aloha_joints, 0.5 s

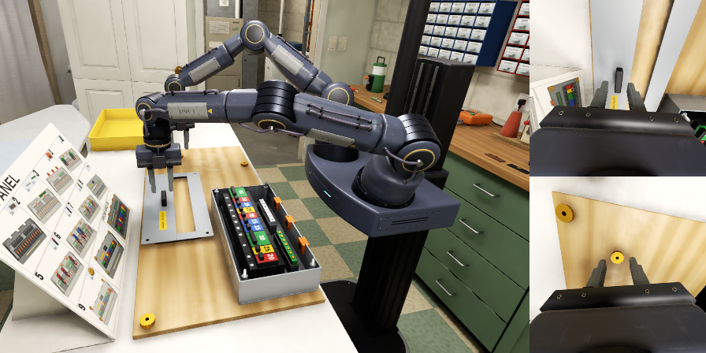R joints 16 51 0 67 -23 59 -110, 581 -365 58, 0 0 -100, -96 -26 0, 42. L joints -14 81 29 33 -48 81 125, 640 -34 74, 0 0 -100, -100 -1 0, 34. Torso joints 576. Base. Camera 605 809 532, -26 -85 -45, -96 27 6
[-0.247, 1.411, 0.510, 0.570, -0.836, 1.421, 2.185, 0.31, 0.279, 0.885, 0.004, 1.164, -0.401, 1.031, -1.916, 0.38, 0.576, 0.000, 0.000, 0.000]

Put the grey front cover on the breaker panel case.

[-0.226, 1.448, 0.487, 0.600, -0.840, 1.352, 2.199, 0.31, 0.279, 0.885, 0.004, 1.164, -0.401, 1.030, -1.916, 0.38, 0.576, 0.000, 0.000, 0.000]
